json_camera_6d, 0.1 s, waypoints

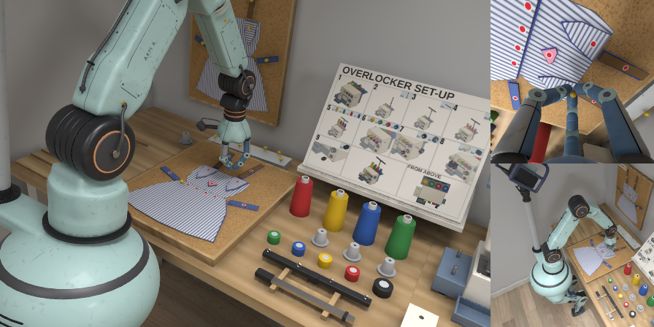R -40 3 1247, -8 85 52, 53 -41 74, 4, tips 0 -9 146, 10 6 146, -9 5 146. Base. Camera 668, 9 -87 -49
{"arm": {"position": [-0.040, 0.003, 1.247], "rotation": [-0.845, -0.332, 0.419, 0.529, -0.409, 0.743], "gripper": 0.004, "thumb": [0.000, -0.009, 0.146], "index": [0.010, 0.006, 0.146], "middle": [-0.009, 0.005, 0.146]}, "base": [0.000, 0.000, 0.000]}

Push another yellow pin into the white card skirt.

{"arm": {"position": [-0.027, -0.005, 1.263], "rotation": [-0.845, -0.331, 0.419, 0.530, -0.413, 0.741], "gripper": 0.000, "thumb": [0.000, -0.001, 0.142], "index": [-0.007, 0.000, 0.137], "middle": [0.008, -0.002, 0.136]}, "base": [0.000, 0.000, 0.000]}
